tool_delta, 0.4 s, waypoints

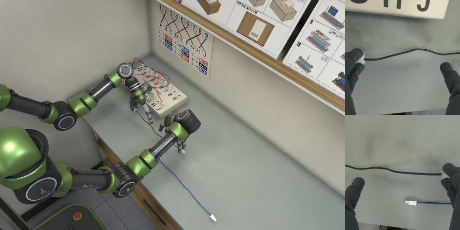R -9 1162 853, -10 99 10, 70 14 -70, 122, tips 0 -70 146, 12 69 147, -12 69 146. L -151 1163 1007, 9 99 -11, 65 -14 -75, 121, tips 0 70 146, 12 -68 147, -12 -68 146. Base. Camera 1218, 0 76 65, 100 0 0

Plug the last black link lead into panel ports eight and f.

R500497493500500500499i500500500m500500500 L500500500500500500499t500499500i500500501m500499500 B500500500
